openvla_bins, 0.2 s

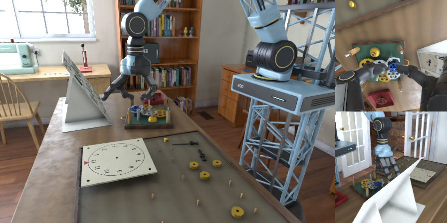R -123 -51 859, -3 92 40, -100 -3 1, 23, tips 0 -24 158, 30 124 157, 0 22 160, -30 125 157. Base. Camera 396, 2 -93 -38

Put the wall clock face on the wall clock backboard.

126 123 101 126 128 128 38 128 128 128 128 128 128 128 128 128 128 128 128 128 128 128
